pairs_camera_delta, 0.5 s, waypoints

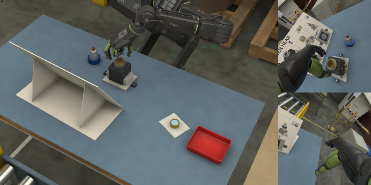R -511 -406 1556, -2 68 74, -70 51 -49, 96, tips 15 -12 123, 21 106 124, 4 106 125, -13 107 122, -28 104 102. L -82 -156 1588, -3 68 73, 98 -12 15, 64, tips 15 -7 125, 24 -86 126, 6 -86 126, -10 -40 66, -21 -39 59. Base. Camera 2069, 2 -68 -73

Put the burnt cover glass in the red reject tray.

R: position x=+0 y=-1 z=+0 | L: position x=+0 y=+11 z=+12 rotation rx=-0.1 ry=+0.0 rz=+0.0 grip=-9 thumb thumb_x=+0 thumb_y=-4 thumb_z=+0 index index_x=+0 index_y=+4 index_z=+0 middle middle_x=+0 middle_y=+5 middle_z=+0 ring ring_x=+0 ring_y=+0 ring_z=-1 little little_x=+1 little_y=+0 little_z=-1 | base forward=+0 left=+0 turn_left=+0.0
